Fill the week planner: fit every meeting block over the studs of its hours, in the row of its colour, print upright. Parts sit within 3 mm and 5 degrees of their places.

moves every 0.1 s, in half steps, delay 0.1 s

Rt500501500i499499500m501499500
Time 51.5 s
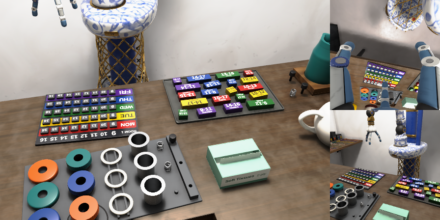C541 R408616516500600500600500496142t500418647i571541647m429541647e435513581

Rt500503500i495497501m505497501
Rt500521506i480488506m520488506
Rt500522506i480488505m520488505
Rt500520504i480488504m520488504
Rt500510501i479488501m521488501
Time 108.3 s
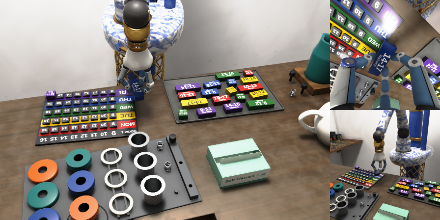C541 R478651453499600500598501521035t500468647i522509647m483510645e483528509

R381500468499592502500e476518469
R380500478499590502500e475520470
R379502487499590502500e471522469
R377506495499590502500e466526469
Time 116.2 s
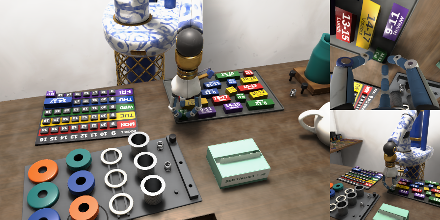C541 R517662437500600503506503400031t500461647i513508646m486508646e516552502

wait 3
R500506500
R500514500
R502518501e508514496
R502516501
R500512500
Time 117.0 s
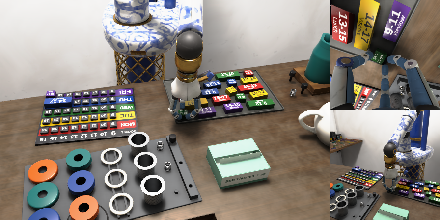C541 R518664437500600503505503400031t500461647i513508646m486508646e517554501

R498508499
R500504500
hold
Ri501501501
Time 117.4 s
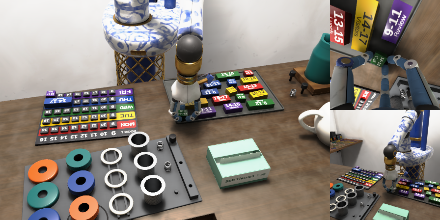C541 R518666437500600503506503400030t500461647i513507646m486508646e517555501

Rm501499501
Ri502501501
Ri503501501
Rt500505500i500499501m502498500
Ri498498501m503498500
Ri497497500m503497499
R499504502t500504499i496496499m503497498
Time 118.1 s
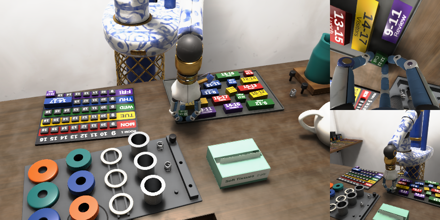C541 R518666437500600503506503400027t500464647i513508647m488507647e517555501

Rt500506498i496496498
Rt500508498i497496498m502498497
Rt500509498i498497498m500499498
hold
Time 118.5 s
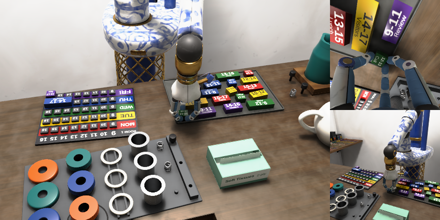C541 R518666437500600503506503400024t500465647i510506647m489507646e517555501

hold
hold
R498494499
R498488499
R500482500t500499500i502499500m500499501
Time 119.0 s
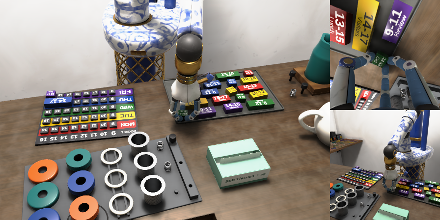C541 R517665437500600503506503400024t500466647i510508646m489508646e517555501

R500480500i504498501m500497502
R500484500i505497501m501496501
R500490500t500503499i504497500m500495501
R500494500t500505499i502497500
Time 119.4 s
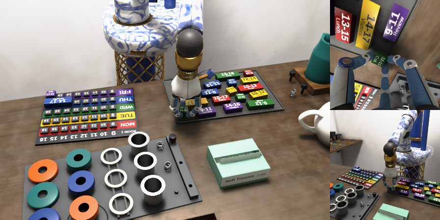C541 R518662437500600503506503400027t500463647i514506647m489506647e517553502

Rt500508498i500498499m499497499
hold
hold
R498488499
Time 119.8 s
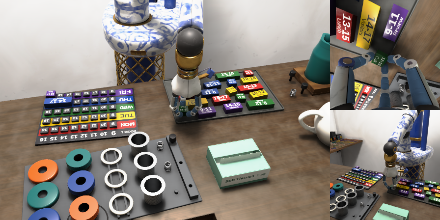C541 R518662437500600503506503400027t500465647i514507647m488506647e517553502

R498474499
R494462501
R482456501
R446464504500498500500
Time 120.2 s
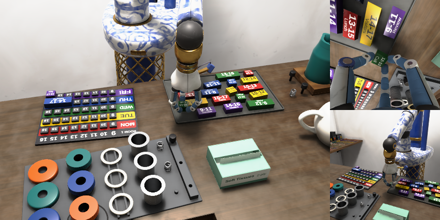C541 R516655437500600503506503400027t500465647i514507647m488506647e516550504

R409476506e466470499
R383488507500496500500
R368496506499496502500
R360498507
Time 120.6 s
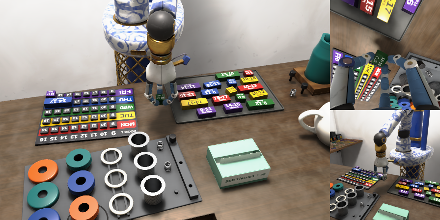C541 R495651439500600502508502400027t500465647i514507647m488506647e508543504

R360500510500496503500e442486480
R361504509499496502500e442494477
R363508507499496502500e437500474
R368514506e437506471
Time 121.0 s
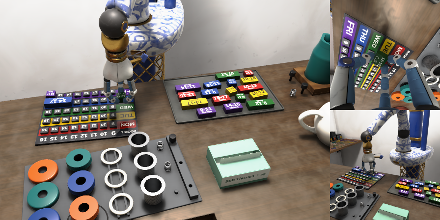C541 R464652442500600501510501401027t500465647i514507647m488506647e493539500

R380522508499498502500e439512468
R407524506499498502500e450516473
R434524504e463516479
R464518505
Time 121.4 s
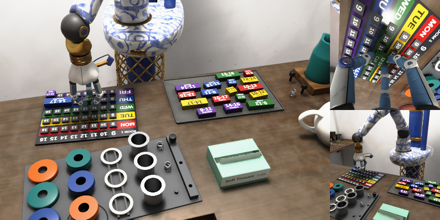C541 R440656443499600501512501401027t500465647i514507647m488506647e480541494

R484512501
R496508499
hold
hold
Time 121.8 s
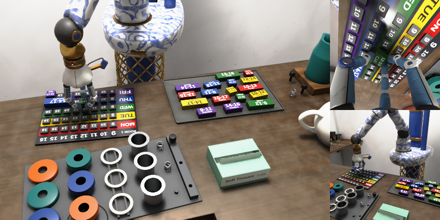C541 R436659444499600501512501401027t500465647i514507647m488506647e476543491

R502500501
hold
hold
R500500500
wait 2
R500506500500496500500
R502512501500494500500
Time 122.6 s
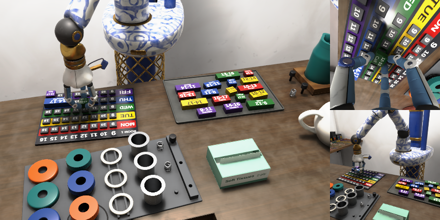C541 R437659444499600500513501401027t500465647i514507647m488506647e477543491

R500514503
R499514502
R500510500
R501508498
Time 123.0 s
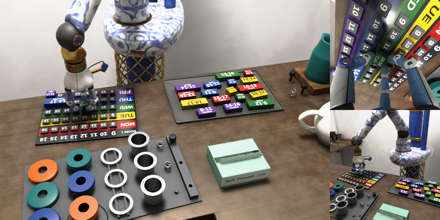C541 R437662444499600501515501401027t500465647i514507647m488506647e476545490

R500508500
R500510500
hold
R500502500
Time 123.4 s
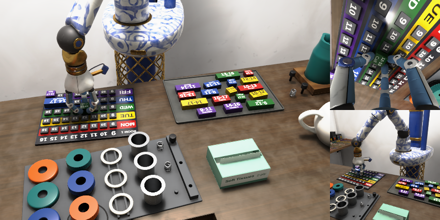C541 R437665444499600500515501401027t500465647i514507647m488506647e475546489

hold
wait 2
Rt500499500i506503499m494503499
Rt500498500
Ri506503499m494503499
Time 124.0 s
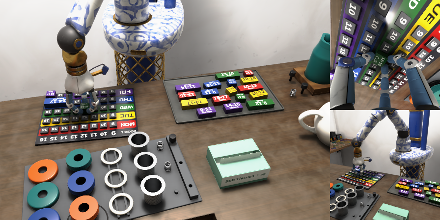C541 R437665444499600500515501401028t500465647i514507646m487507647e475546489

Ri506503500m493504500
Rt500501500i502502501m497502501
Ri500501501
hold
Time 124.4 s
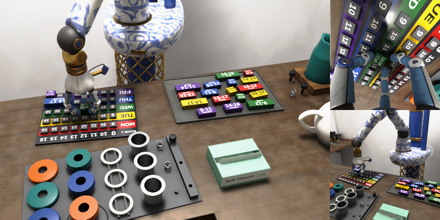C541 R437665444499600500515501401040t500463647i521511646m480511646e475546489

Rm501500500
Rt500501500
hold
Rt500502500
Rt500502499
R500498500
R500486500
R502472501
